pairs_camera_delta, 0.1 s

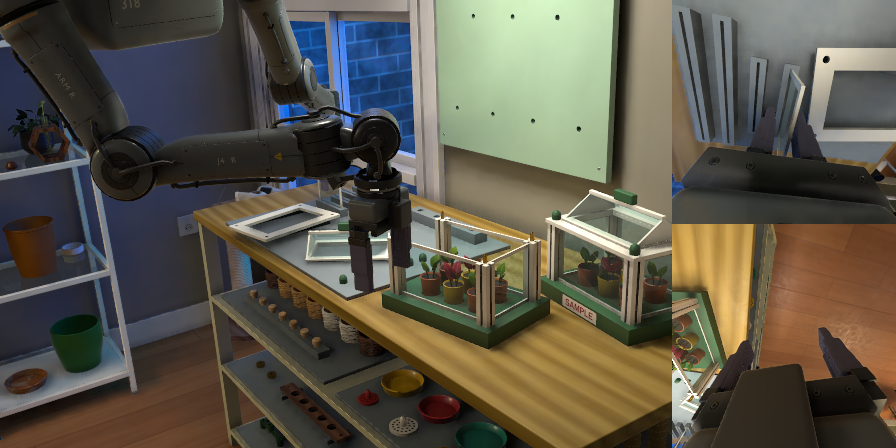R 72 71 1122, 7 94 32, -59 30 -75, 94. L -15 -109 2050, 7 94 32, -86 22 -46, 26. Base. Camera 643, -7 -94 -32

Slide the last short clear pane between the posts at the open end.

R: position x=+0 y=+0 z=+0 | L: rotation rx=+0.1 ry=+0.0 rz=+0.0 grip=-26 | base forward=+0 left=+0 turn_left=+0.0
